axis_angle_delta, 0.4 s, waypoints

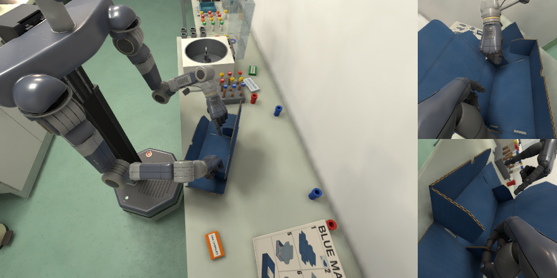R 532 -111 41, 44 -3 -90, 8 100 0, 0, tips 17 36 105, 20 50 106, 7 45 63, -10 43 56, -22 42 51. L 481 99 101, 16 -5 -99, -54 83 -13, 71, tips 15 12 123, 16 -105 124, 6 -44 74, -10 -40 66, -21 -39 60. Base. Camera 604 -476 838, -15 55 -82, 97 26 0

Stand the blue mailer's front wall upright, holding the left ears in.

right position: 0.0 0.0 -0.7; rotation: -0.28 0.93 -0.22 0.5; gripper: 0.0; thumb: 0.3 1.8 -1.0; index: 0.4 -1.7 -1.2; middle: 0.0 -0.1 0.0; ring: 0.0 0.0 0.0; little: 0.1 0.0 0.1
left position: -0.8 1.5 -0.7; rotation: -0.29 0.16 0.95 13.5; gripper: 7.1; thumb: 0.0 0.0 0.0; index: 0.0 0.0 0.1; middle: 0.0 0.0 0.0; ring: 0.0 0.0 0.0; little: 0.0 0.0 0.0
base: 0.0 0.0 0.0
